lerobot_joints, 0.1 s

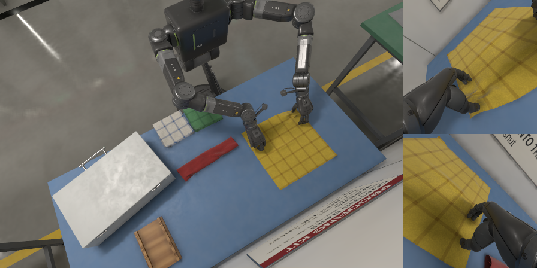R joints 90 10 -106 66 62 -55 66, 625 -10 866, -4 -1 -100, 100 8 -4, 55, tips 15 12 124, 23 81 125, 6 83 125, -10 40 66, -21 39 60. L joints 101 42 -123 81 72 -35 48, 612 268 866, -2 0 -100, -99 10 2, 62, tips 15 -14 127, 23 -92 127, 6 -90 125, -10 -40 63, -21 -39 57. Torso joints 289. Base. Camera 893 -402 2019, -36 13 -92, 48 88 -6
{"right_j1.pos": 90.0, "right_j2.pos": 10.2, "right_j3.pos": -106.3, "right_j4.pos": 66.2, "right_j5.pos": 61.6, "right_j6.pos": -55.0, "right_j7.pos": 65.6, "right_grip.pos": 58, "right_thumb_x.pos": 15.2, "right_thumb_y.pos": 11.5, "right_thumb_z.pos": 124.2, "right_index_x.pos": 23.3, "right_index_y.pos": 81.4, "right_index_z.pos": 124.9, "right_middle_x.pos": 6.1, "right_middle_y.pos": 82.6, "right_middle_z.pos": 124.8, "right_ring_x.pos": -9.9, "right_ring_y.pos": 40.1, "right_ring_z.pos": 66.5, "right_little_x.pos": -21.4, "right_little_y.pos": 39.1, "right_little_z.pos": 60.0, "left_j1.pos": 100.7, "left_j2.pos": 42.3, "left_j3.pos": -123.2, "left_j4.pos": 81.1, "left_j5.pos": 72.4, "left_j6.pos": -35.1, "left_j7.pos": 48.1, "left_grip.pos": 65, "left_thumb_x.pos": 15.1, "left_thumb_y.pos": -13.8, "left_thumb_z.pos": 126.6, "left_index_x.pos": 23.1, "left_index_y.pos": -91.7, "left_index_z.pos": 126.6, "left_middle_x.pos": 6.0, "left_middle_y.pos": -89.9, "left_middle_z.pos": 125.0, "left_ring_x.pos": -9.7, "left_ring_y.pos": -40.1, "left_ring_z.pos": 63.1, "left_little_x.pos": -21.1, "left_little_y.pos": -38.9, "left_little_z.pos": 56.8, "t1.pos": 289.4, "forward.pos": 0.0, "left.pos": 0.0, "turn_left.pos": 0.0}

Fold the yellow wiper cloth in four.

{"right_j1.pos": 91.2, "right_j2.pos": 12.9, "right_j3.pos": -107.0, "right_j4.pos": 74.6, "right_j5.pos": 59.3, "right_j6.pos": -57.5, "right_j7.pos": 71.2, "right_grip.pos": 50, "right_thumb_x.pos": 15.2, "right_thumb_y.pos": 15.4, "right_thumb_z.pos": 124.2, "right_index_x.pos": 23.3, "right_index_y.pos": 77.1, "right_index_z.pos": 124.9, "right_middle_x.pos": 6.1, "right_middle_y.pos": 77.6, "right_middle_z.pos": 124.8, "right_ring_x.pos": -9.9, "right_ring_y.pos": 40.5, "right_ring_z.pos": 66.2, "right_little_x.pos": -20.9, "right_little_y.pos": 38.4, "right_little_z.pos": 59.6, "left_j1.pos": 101.8, "left_j2.pos": 45.9, "left_j3.pos": -123.3, "left_j4.pos": 88.3, "left_j5.pos": 67.4, "left_j6.pos": -37.3, "left_j7.pos": 52.9, "left_grip.pos": 37, "left_thumb_x.pos": 16.2, "left_thumb_y.pos": -30.7, "left_thumb_z.pos": 123.1, "left_index_x.pos": 22.7, "left_index_y.pos": -78.8, "left_index_z.pos": 126.1, "left_middle_x.pos": 6.0, "left_middle_y.pos": -79.0, "left_middle_z.pos": 124.0, "left_ring_x.pos": -9.7, "left_ring_y.pos": -40.2, "left_ring_z.pos": 60.9, "left_little_x.pos": -20.1, "left_little_y.pos": -39.3, "left_little_z.pos": 54.9, "t1.pos": 287.1, "forward.pos": -0.1, "left.pos": 0.1, "turn_left.pos": 0.0}
